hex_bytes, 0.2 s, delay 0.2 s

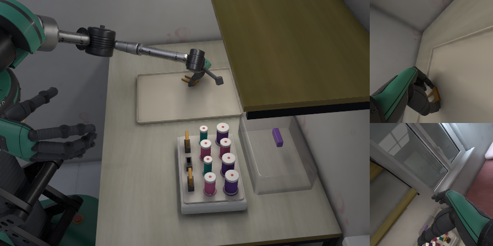R -208 440 465, 72 16 67, 67 10 -74, 96, tips 15 -12 123, 21 106 124, 4 106 125, -13 107 122, -28 104 102. L 16 927 1147, -34 91 24, -54 2 -84, 25, tips 14 -13 124, 15 -62 126, 6 -44 74, -10 -40 65, -21 -39 59. Base. Camera 946, -2 71 70, 100 3 0

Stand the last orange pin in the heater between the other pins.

8008008008008008000008008008008008008008008008008008008008008008007B27FD752800800800E628008008008008008008017FD7E08017FF7F080A7F27EF800800800
